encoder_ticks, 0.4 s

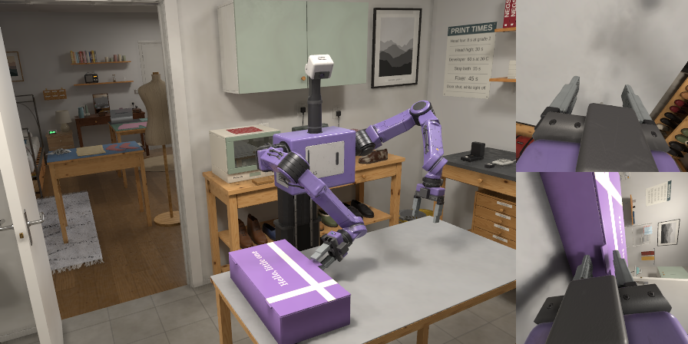R joints 101 12 39 99 -55 -139 132, 473 -269 99, 21 -92 -33, -1 -34 94, 40. L joints 139 48 28 113 -43 -62 -26, 470 239 161, 3 -17 -98, -99 -17 0, 80. Torso joints 812. Base. Camera 1524 -966 786, -87 40 -27, 43 90 -5
3194,2189,2497,3173,1427,461,3551,40,3624,2598,2366,3338,1555,1347,1750,80,812,0,0,2048

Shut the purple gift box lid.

3211,2127,2500,3162,1490,463,3567,60,3623,2598,2367,3337,1556,1347,1749,80,812,0,0,2048
